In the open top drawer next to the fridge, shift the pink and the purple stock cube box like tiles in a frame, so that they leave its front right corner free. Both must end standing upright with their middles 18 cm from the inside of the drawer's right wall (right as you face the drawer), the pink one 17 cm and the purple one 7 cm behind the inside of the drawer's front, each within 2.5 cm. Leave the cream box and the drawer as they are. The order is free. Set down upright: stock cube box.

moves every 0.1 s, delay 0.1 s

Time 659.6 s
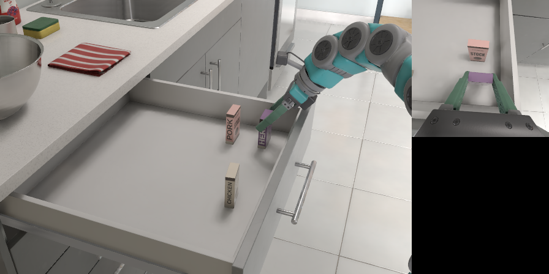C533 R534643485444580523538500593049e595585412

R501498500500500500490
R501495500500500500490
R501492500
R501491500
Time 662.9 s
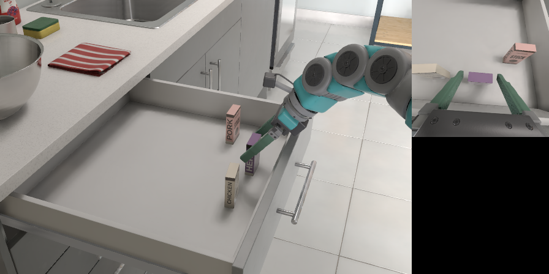C533 R524644459444580523538500593080e592585389

R501491500
R501482502
R501472505500500501500
R501467514501500503500
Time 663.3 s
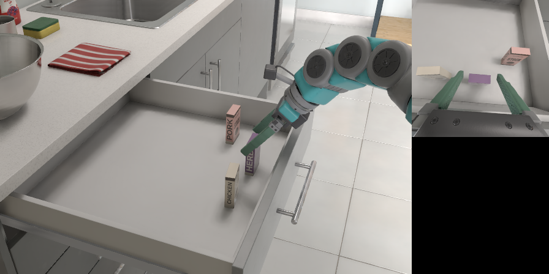C533 R524636460444580523538500593080e592583390

R502469527502500505500
R503480537502499507500
R504496542503499508500
R503507540503500507500
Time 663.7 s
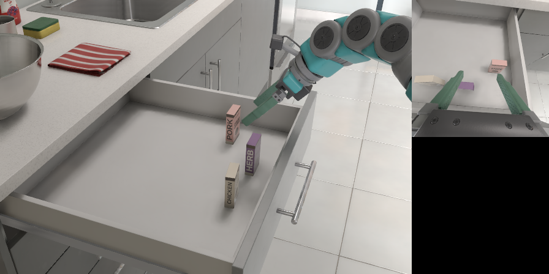C533 R525627474437574525537500593080e596582403

R502508533503501505500
R501506524502501504500
R500506514
R500504508501500501500
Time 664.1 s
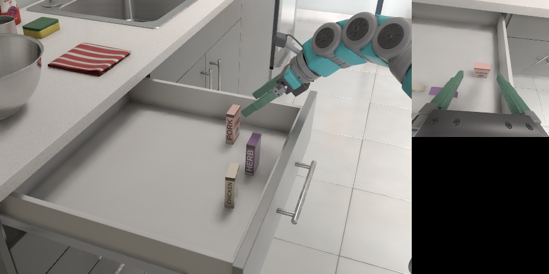C533 R525631485434570526537500593080e598584411

hold
hold
hold
R497503501
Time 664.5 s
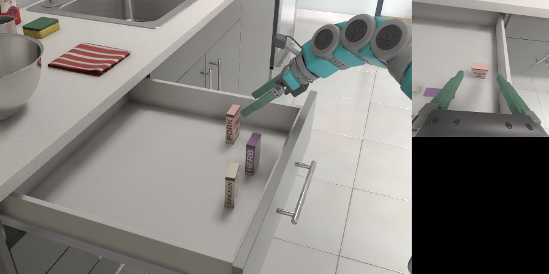C533 R525631486433569527537500593080e598584412

R492508503
R486514505
R482518506
R483517506
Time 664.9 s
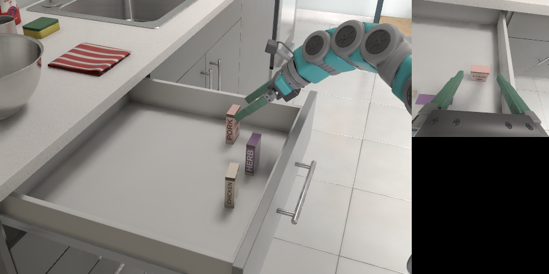C533 R519637488433570526537500593080e594586415

R486513505
R491508503
R495505502
hold
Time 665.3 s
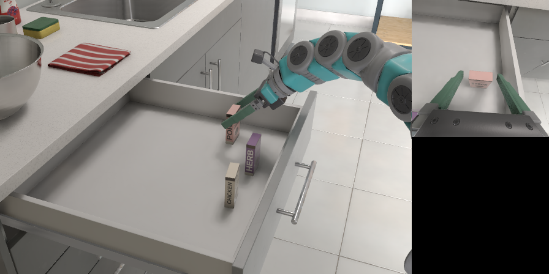C533 R515642490433570527537500593080e591588417

hold
R501499500500501501460
R501499500500501500460
R501499500500500500460
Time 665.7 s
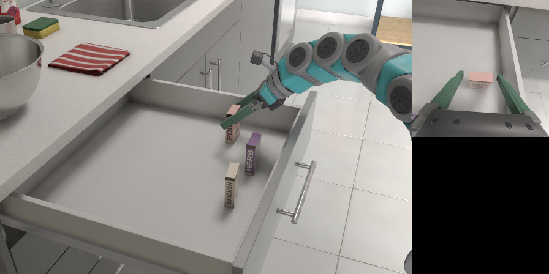C533 R514642490433569527538500593080e590588418

hold
R502499500500500500460
R501499500500500500460
R501499500500500500460
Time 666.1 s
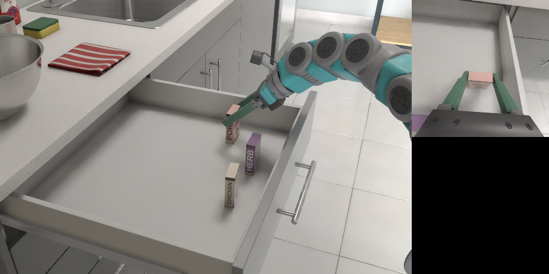C533 R514642490433569527538500593049e590588418

R501499499500500500490
R501499499500500500490
R501496500500500500490
R501493500
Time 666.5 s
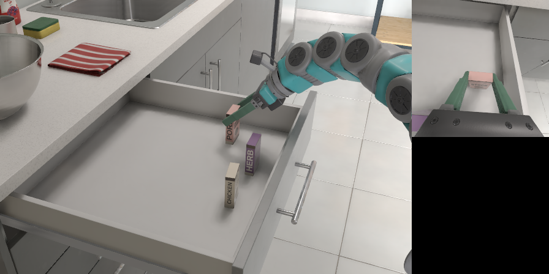C533 R514642490434570527538500593049e590588418

R502491500500500501500
R501491499
R501494499
hold
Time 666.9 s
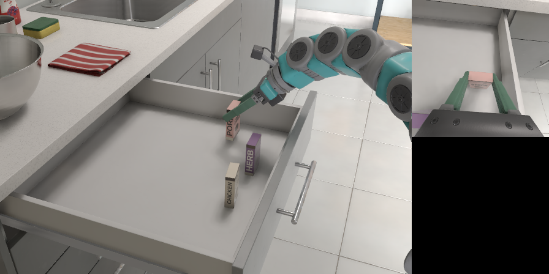C533 R514639490433569527538500593049e590587417

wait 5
R502498500
hold
hold
hold
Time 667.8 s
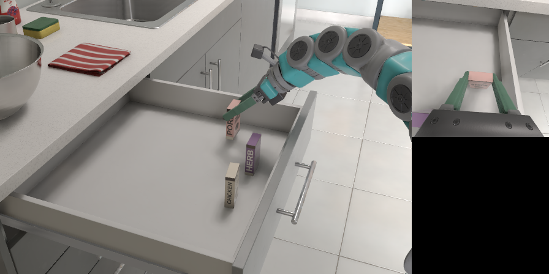C533 R514639490433569527538500593049e590587417

R497498494
R493497486
R487497476
R482497469
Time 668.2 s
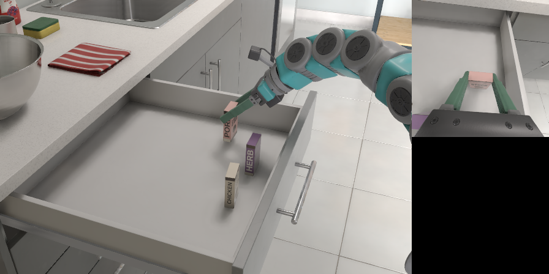C533 R512638486433569527538500593049e589587415

R480498466
R481501468
R485505475
R490507482
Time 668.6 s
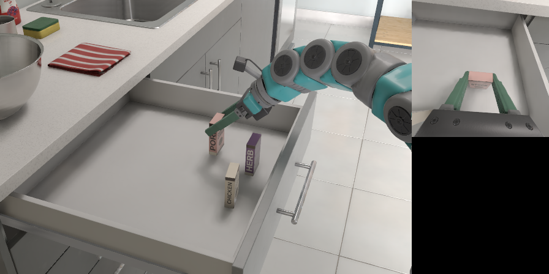C533 R502639471433569527538500592049e583587401

R495507490
R498507495
hold
R501501500
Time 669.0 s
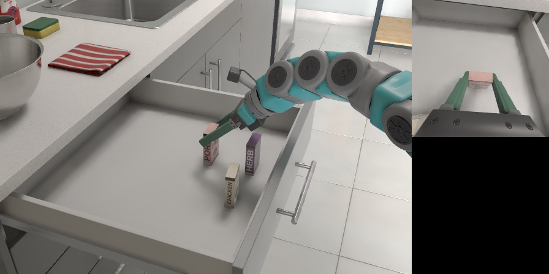C533 R500642468433569527538500593049e582588399

hold
hold
R501500500500500499531
hold
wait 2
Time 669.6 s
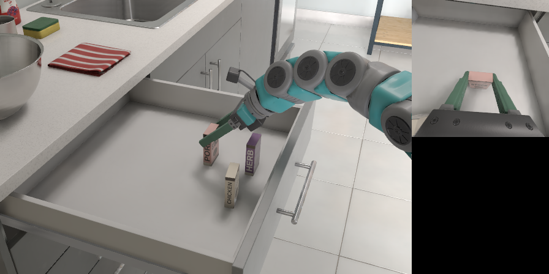C533 R500642468434570527538500593049e582588399

hold
hold
hold
hold
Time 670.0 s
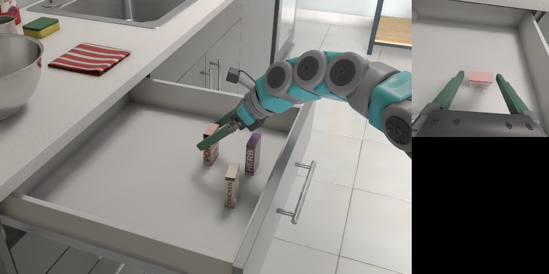C533 R500642468434570527538500593080e582588399

R503497499
R506493498
R512487496
R519481493
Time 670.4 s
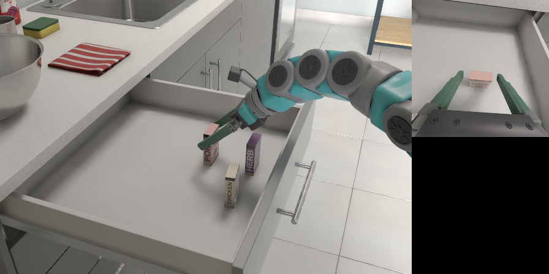C533 R502640468434570527538500593080e584587398

R525475490
R528470490
R527471490
R523475492
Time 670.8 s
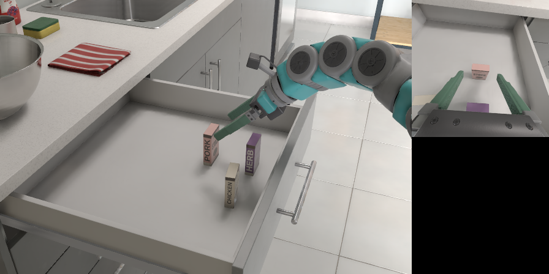C533 R513629463434570528538499593080e592583391

R518483493
R512489497
R506494499
hold
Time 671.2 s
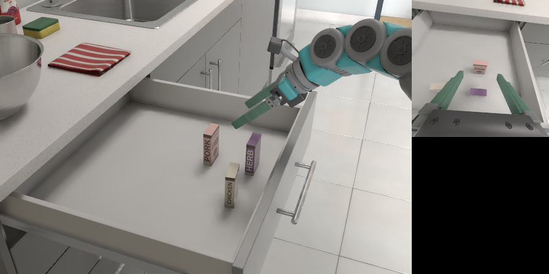C533 R519622461434570528538500593080e595582389

R501499500
hold
hold
hold
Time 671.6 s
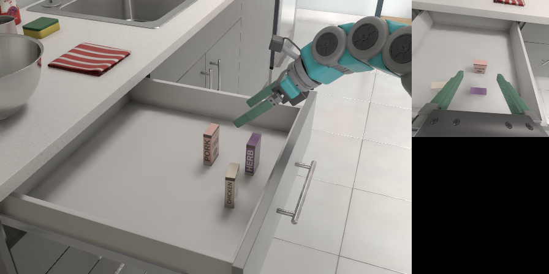C533 R519622460434570527538500593080e595582389

hold
R501500501
hold
hold
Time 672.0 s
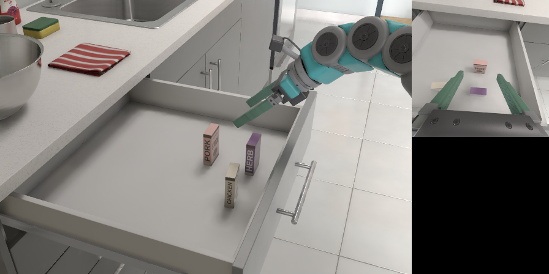C533 R519622461434570527538500593080e595582389

hold
hold
hold
hold
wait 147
done
